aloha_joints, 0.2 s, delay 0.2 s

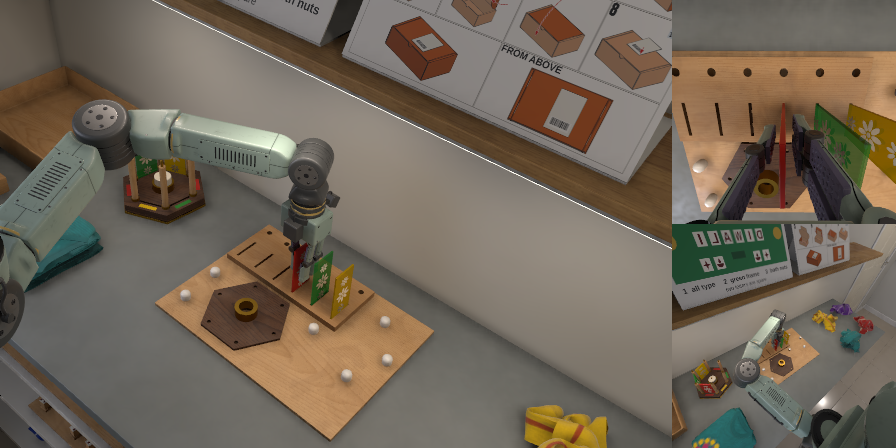R joints -23 105 91 88 75 90 -64, 744 -209 78, 0 0 -100, -3 -100 0, 20. Torso joints 611. Base. Camera -28 -775 1025, 63 41 -66, 61 -79 9
[-0.398, 1.825, 1.592, 1.537, 1.316, 1.562, -1.109, 0.17, 0.611, 0.000, 0.000, 0.000]

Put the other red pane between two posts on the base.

[-0.399, 1.825, 1.594, 1.540, 1.317, 1.559, -1.118, 0.00, 0.611, 0.000, 0.000, 0.000]
